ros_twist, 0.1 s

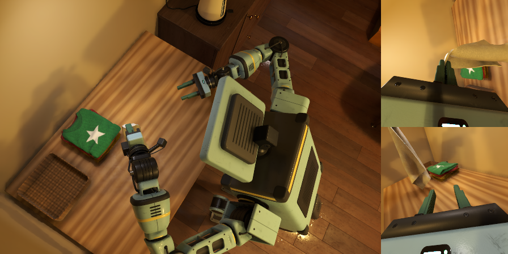R 523 -179 179, 72 66 -22, 68 -74 0, 45. L 608 140 386, 62 -64 -45, -25 38 -89, 3. Base. Camera 348 463 1412, 6 -38 -92, -92 -38 10

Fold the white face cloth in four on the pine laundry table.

right_twist: {linear: {x: 0.000, y: 0.000, z: 0.000}, angular: {x: 0.00, y: 0.00, z: 0.00}}
right_gripper: {position: 0.045}
left_twist: {linear: {x: -0.018, y: -0.072, z: 0.030}, angular: {x: -0.23, y: -0.07, z: 0.14}}
left_gripper: {position: 0.000}
cmd_vel: {linear: {x: 0.000, y: 0.000}, angular: {z: 0.00}}
